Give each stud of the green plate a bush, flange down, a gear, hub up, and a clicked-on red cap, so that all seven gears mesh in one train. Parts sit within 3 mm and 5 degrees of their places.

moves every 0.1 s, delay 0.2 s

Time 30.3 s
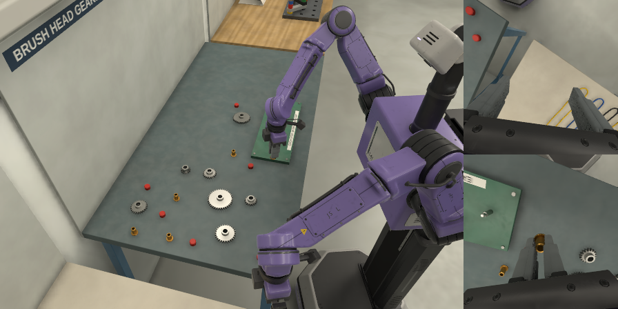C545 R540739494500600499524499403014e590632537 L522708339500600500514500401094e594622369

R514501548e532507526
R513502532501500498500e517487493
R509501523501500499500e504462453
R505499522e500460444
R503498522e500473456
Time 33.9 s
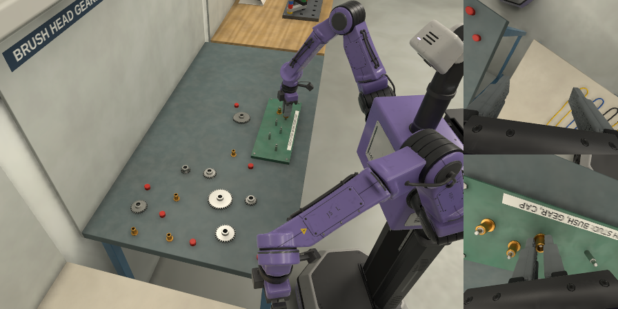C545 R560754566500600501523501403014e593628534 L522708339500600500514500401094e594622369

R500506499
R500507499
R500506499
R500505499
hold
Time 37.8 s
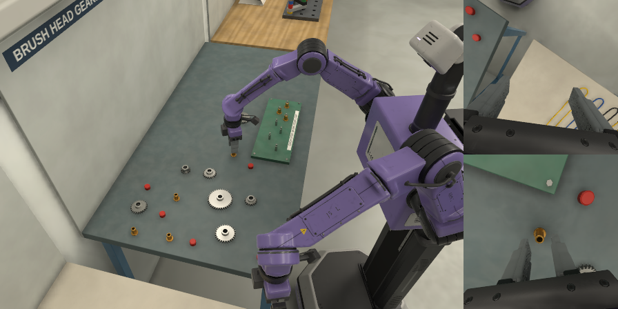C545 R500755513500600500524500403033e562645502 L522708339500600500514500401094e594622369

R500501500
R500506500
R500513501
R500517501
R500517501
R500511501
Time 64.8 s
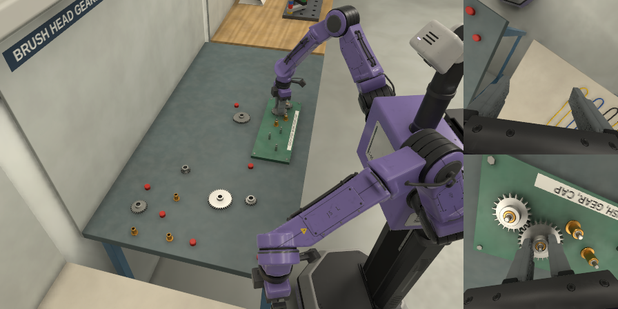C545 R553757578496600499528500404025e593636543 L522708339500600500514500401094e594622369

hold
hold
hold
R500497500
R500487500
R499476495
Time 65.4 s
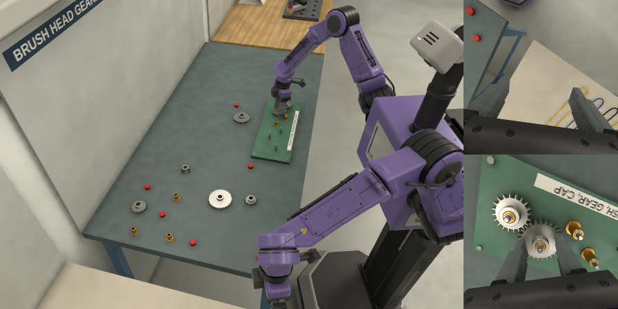C545 R553757578496600499528500404044e593636543 L522708339500600500514500401094e594622369

R494469479
R489470462
R484479447500500499500
R482489440
R480497437
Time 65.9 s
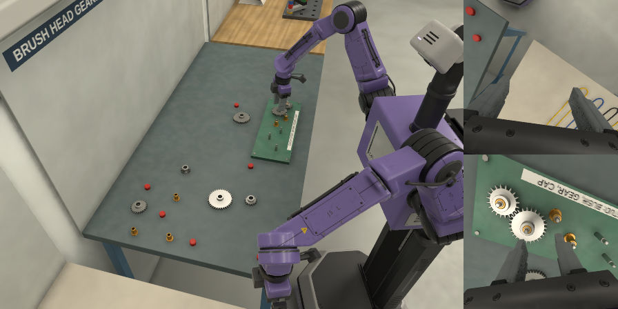C545 R550746567496600500528501404044e595627533 L522708339500600500514500401094e594622369

R481500437499500499500
R481501437
R481500437
R481500436
R480500436
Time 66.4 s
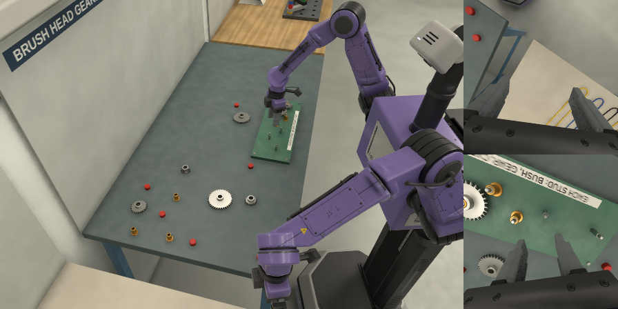C545 R541745538498600500528501404044e589623516 L522708339500600500514500401094e594622369

R480500436
R480500437499500499500
R481500436
R480500436
R480500436
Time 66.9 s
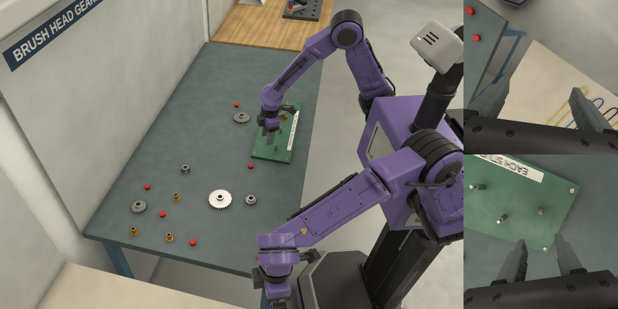C545 R533745509499600500528500404044e584624499 L522708339500600500514500401094e594622369

R479500436500500500500e493510461
R480500436e494511461
R480501435e493513466
R480502436e489514479
R481506437e484517489
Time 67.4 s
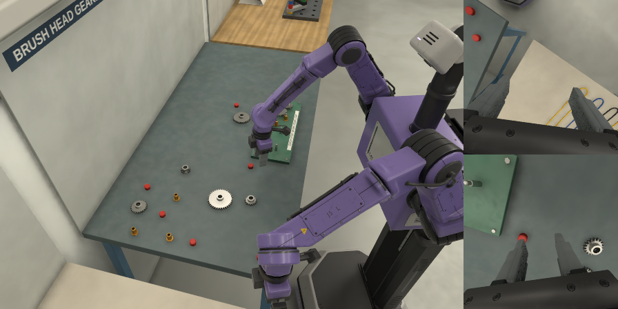C545 R524745480499600501528501404044e581628482 L522708339500600500514500401094e594622369

R482512441499500500500e478521494
R484519448e475525496
R488523464499500500500e477524499
R492523480e482520502
R496514492
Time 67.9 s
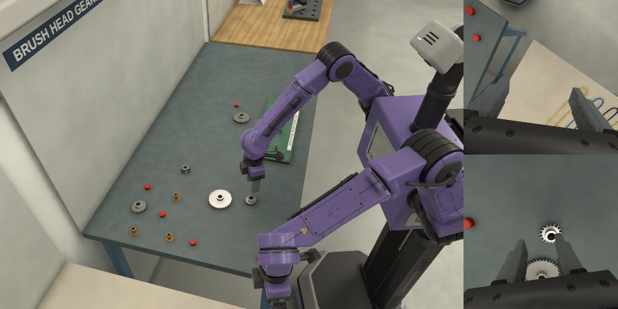C545 R517751455500600501528501404044e572638478 L522708339500600500514500401094e594622369

R499506498
hold
hold
hold
R500507500
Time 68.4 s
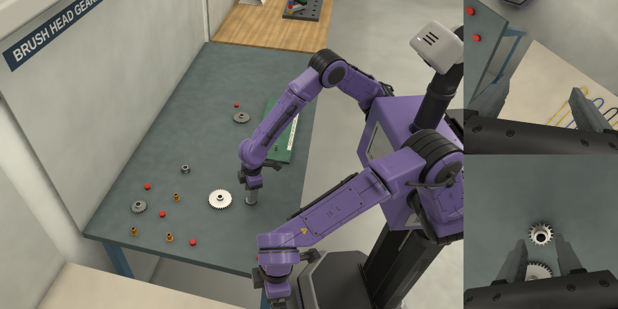C545 R516755453500600500528500404044e570641478 L522708339500600500514500401094e594623369

R500515500
R501520500
R501518500
R501512500
hold
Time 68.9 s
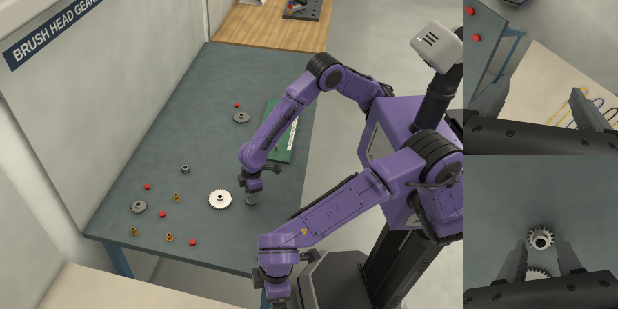C545 R516761453500600500528500404044e567644477 L522708339500600500514500401094e594623369

hold
R500500501500500500460
R500500501500500500460
R500500501500500500471
hold
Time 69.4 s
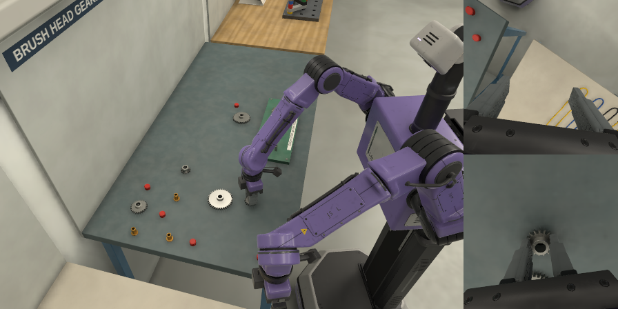C545 R516763453500600500528500404025e567645477 L522708339500600500514500401094e594623369

R500498500
R500489501
R501478503500501500500
R505465513500504500500
R510458524500508500500
R515459537500512499500
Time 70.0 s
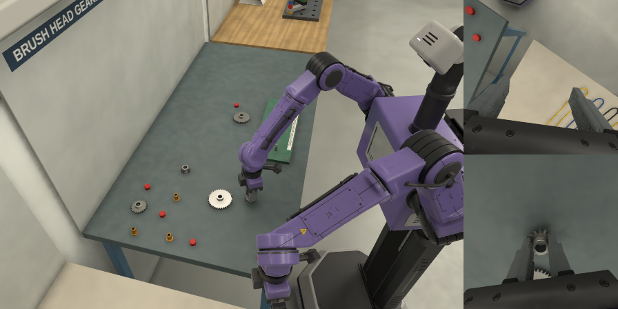C545 R516756455500600500526500403025e570640478 L521708339500600500514500401094e594623369

R519466546500515499500
R521476553500517499500
R522483556500518499500
R523490558500519499500
R524495559500520500500
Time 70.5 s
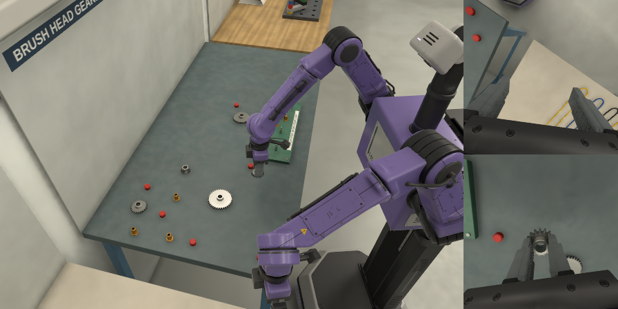C545 R524742475500600500503500400025e581626490 L522708339500600500514500401094e594623369

R524499559501520500500
R524500559501520500500
R523500559501520499500
R524500559500520499500
R524500560500519499500
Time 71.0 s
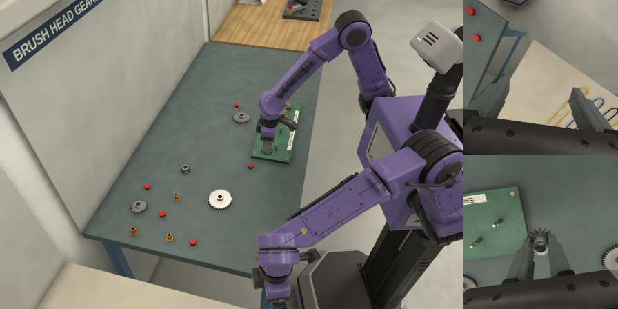C545 R535740502500600499473499404025e589621500 L522708339500600500514500401094e594623369

R524500560501519500500
R523500560501519500500
R524500559501520500500
R524500560501520499500
R524500560501520499500
